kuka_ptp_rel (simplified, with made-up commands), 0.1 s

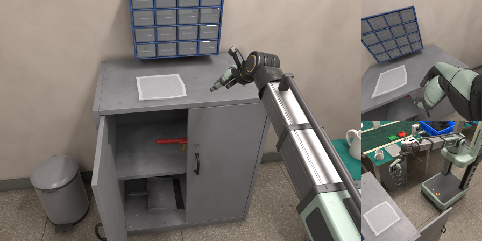R joints 1 102 122 122 15 -55 45, 838 72 1030, 28 63 -72, 85 -52 -12, 19, tips 15 23 124, 16 70 125, 6 44 73, -10 40 66. Torso joints 534. Camera 12 320 1526, 79 -12 -60, -15 -99 0

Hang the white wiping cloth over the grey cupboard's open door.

PTP_REL {A1 -1.47, A2 -0.45, A3 11.2, A4 11.2, A5 -0.75, A6 0.06, A7 -2.58}
GRIP(20.9)
SET_thumb({thumb_x 0.0, thumb_y -2.3, thumb_z 0.7})
SET_index({index_x 0.0, index_y 2.3, index_z 0.7})
